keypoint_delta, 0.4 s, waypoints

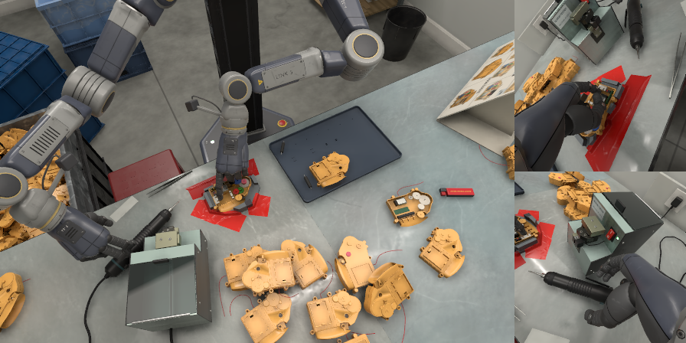R -338 656 235, 12 95 28, 73 10 -68, 60, tips 15 10 124, 23 84 125, 6 85 125, -10 40 66, -21 39 60. L -102 711 410, 0 100 0, 14 0 99, 0, tips 33 -79 94, 28 -109 121, 5 -40 64, -10 -37 59, -22 -38 54. Base. Camera 738, -4 86 51, 100 4 0

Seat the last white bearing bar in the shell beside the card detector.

R500500500496499503503500497t500500500i501501500m500500500r500500500l500500500 L500497501499499500499499500t500500500i501499500m500500500r500500501l500500500 B500500500
